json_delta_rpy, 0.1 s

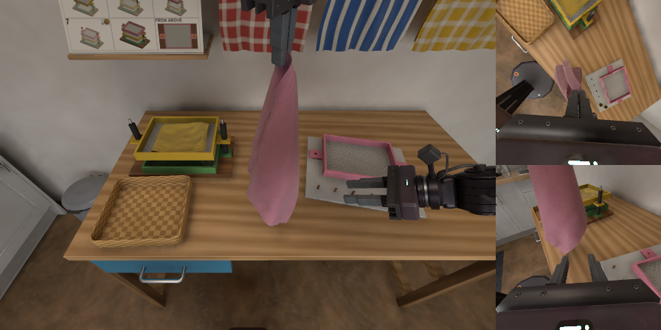R 431 -242 184, 36 78 -51, 90 -43 0, 36. L 479 -54 467, 17 -6 -98, 74 -65 17, 2. Base. Head 0 47. Camera 134 -3 595, 68 0 -73, 0 -100 0

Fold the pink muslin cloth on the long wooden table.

{"right": {"position": {"x": -1.0, "y": 2.5, "z": 0.2}, "rotation": {"roll": 0.5, "pitch": -0.4, "yaw": -0.3}}, "left": {"position": {"x": 0.0, "y": 1.8, "z": 0.4}, "rotation": {"roll": 0.6, "pitch": 0.3, "yaw": -3.4}, "grip": 0.00}}
